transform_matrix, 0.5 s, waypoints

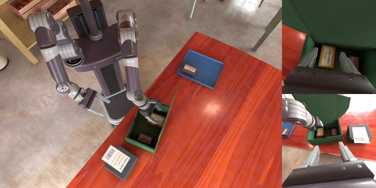R 485 -135 236, 55 56 -62, 70 -71 -1, 63. L 607 111 106, 43 37 -82, 67 -75 1, 72. Base. Camera 887 -93 1122, -39 16 -90, 44 90 -3
right matrix: 0.449 0.704 0.551 0.485 0.431 -0.710 0.556 -0.135 0.783 -0.012 -0.622 0.236; gripper: 0.063
left matrix: 0.613 0.665 0.426 0.607 0.551 -0.747 0.373 0.111 0.566 0.005 -0.824 0.106; gripper: 0.072
base: 0.000 0.000 0.000

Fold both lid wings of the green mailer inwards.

right matrix: 0.499 0.628 0.597 0.617 0.402 -0.778 0.483 -0.196 0.768 -0.001 -0.641 0.239; gripper: 0.056
left matrix: 0.613 0.665 0.426 0.607 0.550 -0.747 0.374 0.110 0.567 0.005 -0.824 0.133
